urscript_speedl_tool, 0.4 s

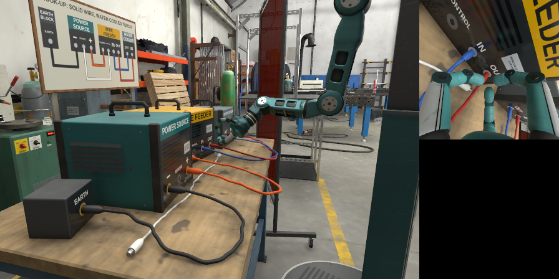R 36 247 1169, -78 47 41, 19 -44 88, 19, tips 0 -19 135, 15 9 135, -15 9 135. Base. Camera 344, 0 22 98, 100 1 0

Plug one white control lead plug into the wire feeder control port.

speedl(in_tool([0.039, -0.077, -0.038, 0.40, -0.58, -0.05]), a=5)
rq_move(213)
set_thumb([0.000, 0.000, 0.000])
set_index([0.000, 0.000, 0.000])
set_middle([0.000, 0.000, 0.000])
set_base([0.000, 0.000, 0.000])
